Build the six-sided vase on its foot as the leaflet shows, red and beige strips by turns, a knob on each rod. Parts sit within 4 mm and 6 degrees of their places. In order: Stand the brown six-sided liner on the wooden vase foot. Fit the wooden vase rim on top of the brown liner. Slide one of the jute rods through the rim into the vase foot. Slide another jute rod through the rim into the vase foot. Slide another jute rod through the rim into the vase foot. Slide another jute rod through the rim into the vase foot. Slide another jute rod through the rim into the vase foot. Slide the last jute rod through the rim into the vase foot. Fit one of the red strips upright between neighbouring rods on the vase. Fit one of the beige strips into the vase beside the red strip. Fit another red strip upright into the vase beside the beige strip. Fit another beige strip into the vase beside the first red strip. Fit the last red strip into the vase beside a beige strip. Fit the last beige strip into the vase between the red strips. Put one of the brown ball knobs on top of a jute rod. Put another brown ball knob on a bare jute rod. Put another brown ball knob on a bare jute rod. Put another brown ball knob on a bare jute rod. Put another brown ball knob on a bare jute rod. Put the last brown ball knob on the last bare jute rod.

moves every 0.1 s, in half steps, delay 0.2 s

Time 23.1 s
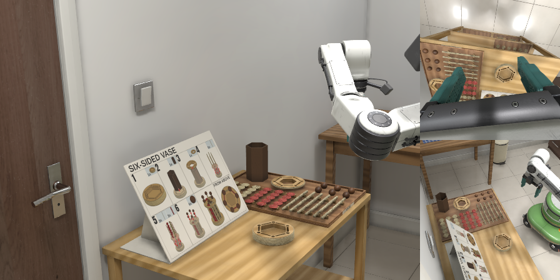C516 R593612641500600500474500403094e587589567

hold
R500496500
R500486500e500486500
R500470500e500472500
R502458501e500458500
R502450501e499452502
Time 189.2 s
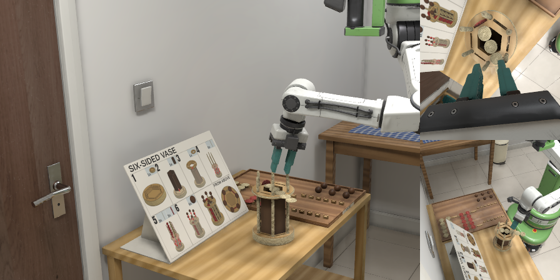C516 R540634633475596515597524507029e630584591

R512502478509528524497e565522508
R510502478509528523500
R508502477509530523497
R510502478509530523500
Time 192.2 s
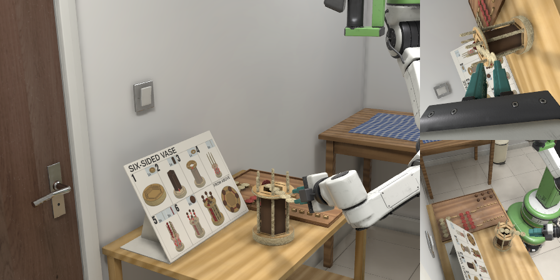C516 R550645612463536586514593467017e638610607

R498516507531498514500
R496512507526498511500
R494508514519500507500
R491506519512500505500
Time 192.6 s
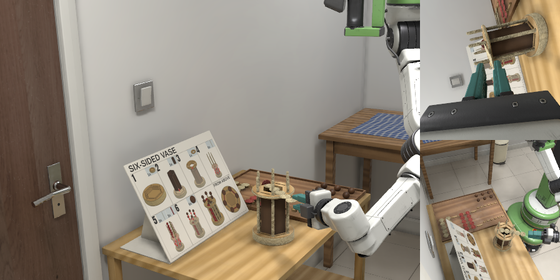C516 R549648613460511591504599490017e630614612

R490502522509500504500
R492500521507500502500
R494500514
R497500505
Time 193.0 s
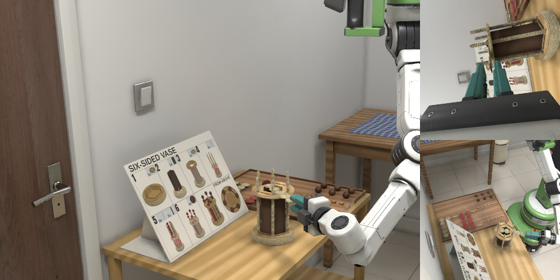C516 R547649617460501591501600499017e627616615

R500500500
R500500500501500502494
hold
R500500500500500500500
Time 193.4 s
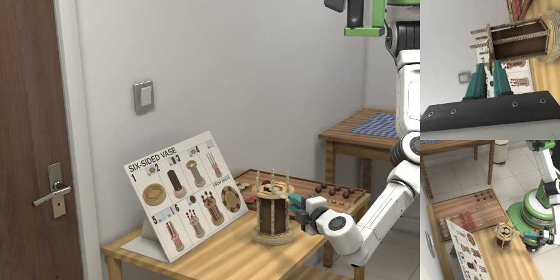C516 R547650618460500591500600500017e627617616

R502498499500500500496
R500498500500500500497
R500500500500500500497
hold
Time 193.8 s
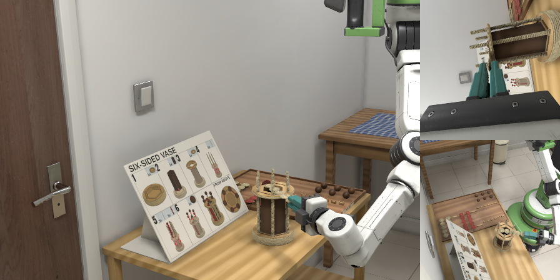C516 R547650618460500591500600500006e627617616

R500500500500500500497
hold
hold
R500498500498500499504
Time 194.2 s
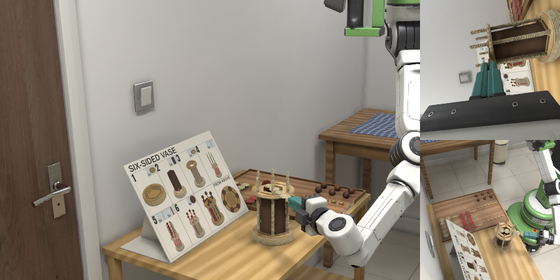C516 R547650618460500591500600500002e626617616

R502488499495500497500
R501478498488500495500
R501466498479500492500e546488478
R501454498474500489500e552480472
